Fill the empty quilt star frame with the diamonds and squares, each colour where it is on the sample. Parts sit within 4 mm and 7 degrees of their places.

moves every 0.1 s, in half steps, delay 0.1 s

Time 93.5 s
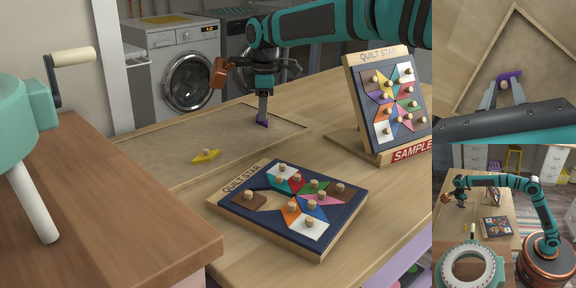C527 R533599481499600500491500400029

R500500498500500500471
hold
hold
hold
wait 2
R501476498502504500500
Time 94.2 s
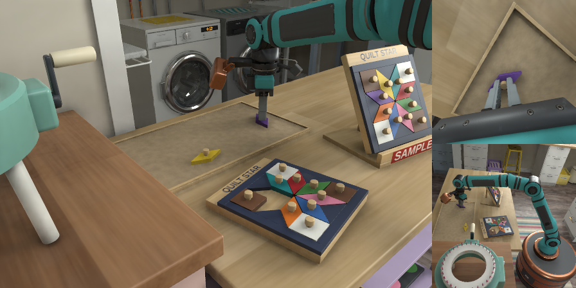C527 R533600481499600500491500400014

R501450494502512500500
R499428469500524500500
R496430439500536500500
R494448407500542500500
R492470383500544500500
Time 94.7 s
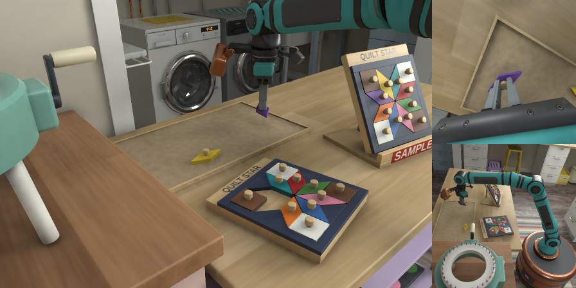C527 R532588473500600500473500404014

R491488368500544500500
R490498365500546500500
R491500362500546500500
R491500362498546500500
R492500364498544500500
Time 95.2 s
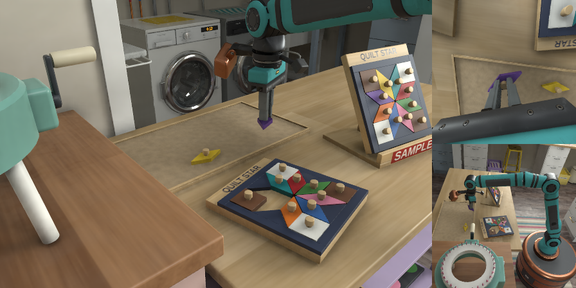C527 R530586448500600501445501417014

R492500364498544500500
R492500364500546500500
R492500364500546500500
R492500364500546500500
R492500364498544500500
